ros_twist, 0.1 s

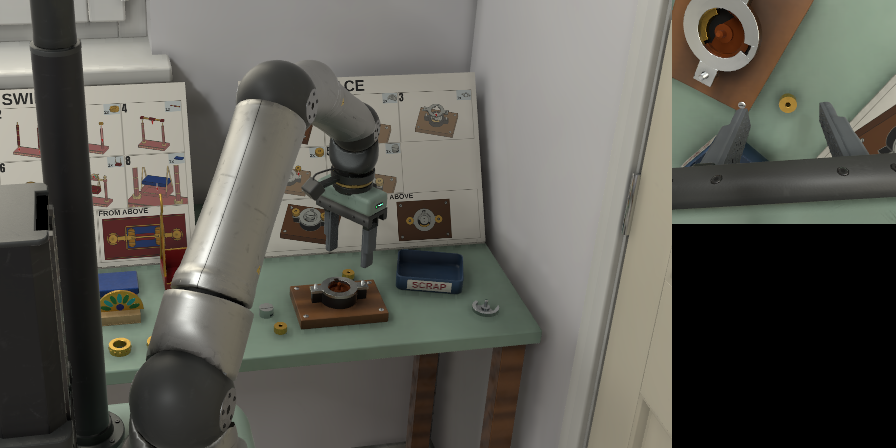R 361 530 58, 1 0 -100, -59 81 0, 64. Camera -40 -990 995, 21 85 -49, 98 -22 4

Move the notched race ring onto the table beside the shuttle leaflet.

twist: {linear: {x: -0.047, y: -0.089, z: 0.074}, angular: {x: -0.16, y: 0.49, z: -1.87}}
gripper: {position: 0.104}
